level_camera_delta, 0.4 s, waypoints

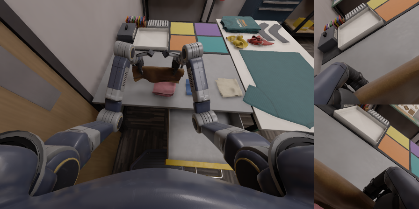R 103 479 517, -11 99 0, 0 0 100, 18, tips 14 26 125, 21 59 127, 5 59 126, -12 58 121, -27 52 110. L -95 478 519, 10 99 0, 0 0 -100, 18, tips 15 -28 124, 21 -63 126, 4 -60 126, -13 -53 122, -28 -55 109. Base. Head 0 60. Camera 1371, 0 87 50, 100 0 0

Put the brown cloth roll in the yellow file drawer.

R500500500500500500485t503522493i499487496m500493497r500498499l500500500 L500499500500500500485t502481494i500512497m501505497r500500500l500500500 B495484498 E501500
